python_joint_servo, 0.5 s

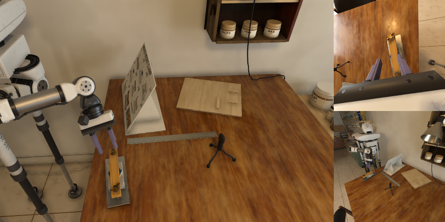R joints 104 106 -76 135 -99 88 114, 570 -270 980, 27 -42 -86, -96 -21 -20, 43. Torso joints 586. Base. Camera 742 -835 1616, 4 76 -65, 100 -5 0
arm.servo_j([1.823, 1.855, -1.332, 2.360, -1.730, 1.534, 1.993])
arm.gripper.move(0.043)
torso.move(0.586)
base.move(0.000, 0.000, 0.000)

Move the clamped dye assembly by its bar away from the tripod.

arm.servo_j([1.920, 1.783, -1.189, 2.369, -1.633, 1.475, 1.924])
